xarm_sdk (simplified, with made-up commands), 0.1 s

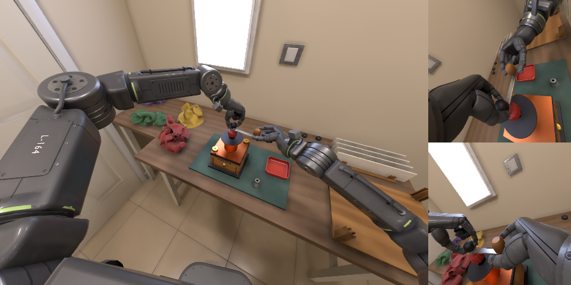R 548 -67 229, 26 90 -36, 96 -28 0, 18, tips 12 18 105, 13 61 105, 5 36 62, -8 34 56, -18 33 50. L 574 15 236, 0 0 -100, -46 89 0, 11, tips 12 -22 105, 13 -55 105, 5 -37 60, -8 -34 53, -18 -33 48. Base. Camera 135 14 573, 70 13 -70, 18 -98 0
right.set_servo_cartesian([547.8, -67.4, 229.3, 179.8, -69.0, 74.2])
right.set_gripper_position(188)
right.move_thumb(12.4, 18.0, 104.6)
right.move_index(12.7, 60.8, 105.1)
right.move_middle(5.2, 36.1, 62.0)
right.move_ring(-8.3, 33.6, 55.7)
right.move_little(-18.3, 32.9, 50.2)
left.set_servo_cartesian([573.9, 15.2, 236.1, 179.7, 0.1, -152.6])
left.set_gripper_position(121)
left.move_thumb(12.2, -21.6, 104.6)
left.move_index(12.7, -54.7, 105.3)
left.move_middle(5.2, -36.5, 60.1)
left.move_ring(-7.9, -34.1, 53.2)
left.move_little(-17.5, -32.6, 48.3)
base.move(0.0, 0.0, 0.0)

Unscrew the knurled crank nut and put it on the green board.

right.set_servo_cartesian([547.7, -67.3, 229.3, 179.8, -69.0, 74.2])
right.set_gripper_position(184)
right.move_thumb(12.5, 18.0, 104.6)
right.move_index(12.6, 60.5, 105.0)
right.move_middle(4.6, 36.2, 62.2)
right.move_ring(-8.4, 34.4, 55.3)
right.move_little(-18.0, 32.2, 50.1)
left.set_servo_cartesian([574.0, 14.7, 236.7, 179.7, 0.1, -128.1])
left.set_gripper_position(0)
left.move_thumb(13.7, -33.2, 101.7)
left.move_index(13.9, -44.0, 102.3)
left.move_middle(5.2, -36.6, 57.1)
left.move_ring(-7.9, -34.1, 51.2)
left.move_little(-17.0, -32.8, 47.1)
base.move(0.1, -0.1, 0.0)
